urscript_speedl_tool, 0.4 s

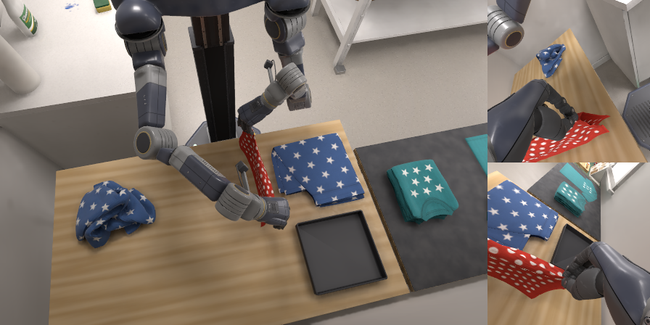R 96 847 206, -1 100 0, 100 1 9, 0, tips 15 44 123, 18 56 125, 5 50 124, -13 48 122, -28 50 109. L 28 847 515, 0 100 0, 95 1 31, 0, tips 13 -43 122, 21 -45 124, 8 -53 126, -13 -48 122, -27 -49 110. Base. Camera 1852, 1 92 40, 100 -1 0

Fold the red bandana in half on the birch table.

speedl(in_tool([0.000, 0.002, -0.003, 0.00, 0.00, 0.00]), a=5) # right
rq_move(255) # right
set_thumb([0.000, 0.000, 0.000]) # right
set_index([0.000, 0.000, 0.000]) # right
set_middle([0.000, 0.000, 0.000]) # right
set_ring([0.000, 0.000, 0.000]) # right
set_little([0.000, 0.000, 0.000]) # right
speedl(in_tool([0.000, 0.002, -0.003, 0.00, 0.00, 0.00]), a=5) # left
rq_move(254) # left
set_thumb([0.000, 0.000, 0.000]) # left
set_index([0.000, 0.000, 0.000]) # left
set_middle([0.000, 0.000, 0.000]) # left
set_ring([0.000, 0.000, 0.000]) # left
set_little([0.000, 0.000, 0.000]) # left
set_base([0.000, 0.000, 0.000])
